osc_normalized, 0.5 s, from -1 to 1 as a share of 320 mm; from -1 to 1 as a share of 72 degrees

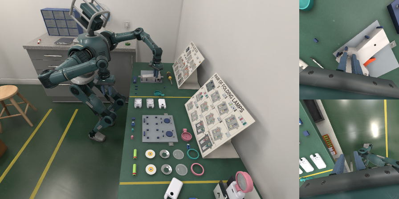R 330 -409 120, 0 1 -100, -98 -19 -1, 29. L 555 25 56, 0 0 -100, -82 57 0, 15. Base. Camera 761 -1130 695, -17 78 -61, 97 24 4

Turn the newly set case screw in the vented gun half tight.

[0.000, 0.000, 0.000, 0.000, 0.000, 0.000, 0.47, 0.000, -0.001, -0.001, 0.000, 0.001, 0.473, 0.73, 0.000, 0.000, 0.000]
